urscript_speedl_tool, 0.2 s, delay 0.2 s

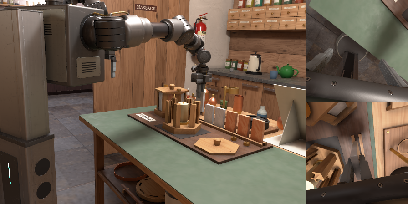R 264 293 1437, 0 100 0, 82 0 58, 14. L -232 176 1303, 0 100 0, 85 0 -52, 110. Base. Camera 1252, 1 23 97, 100 -3 0

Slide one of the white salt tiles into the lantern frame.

speedl(in_tool([0.044, -0.174, -0.174, 0.01, 0.01, -1.33]), a=5) # right
rq_move(255) # right
speedl(in_tool([0.000, 0.000, 0.000, 0.00, 0.00, 0.00]), a=5) # left
rq_move(0) # left
set_base([0.000, 0.000, 0.00])
